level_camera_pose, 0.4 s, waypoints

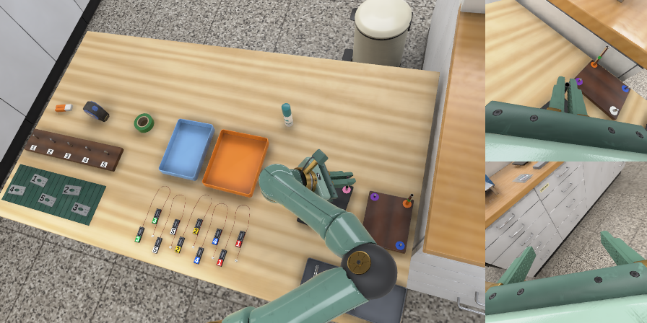R 332 808 -477, 75 50 44, 47 6 -88, 110. L 69 948 355, 79 57 21, 26 0 -97, 7. Camera 1042, -19 90 40, 98 21 0
R583702131575550544547506412110 L517737339579557521526500403007

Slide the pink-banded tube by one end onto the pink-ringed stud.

L517738339579557521526500403000
